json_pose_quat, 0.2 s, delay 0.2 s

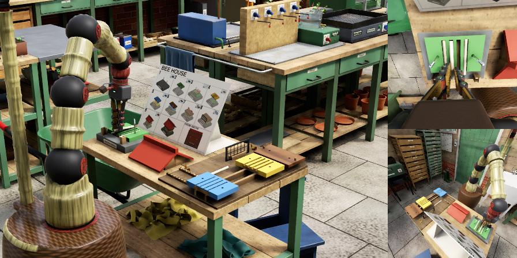R 479 375 74, -9 0 -100, 4 -100 0, 9. Base. Camera -760 -1544 952, 60 71 -37, 76 -65 -1
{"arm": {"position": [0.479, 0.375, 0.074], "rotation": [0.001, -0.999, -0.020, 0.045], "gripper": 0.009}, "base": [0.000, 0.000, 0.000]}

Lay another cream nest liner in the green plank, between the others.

{"arm": {"position": [0.481, 0.376, 0.070]}}
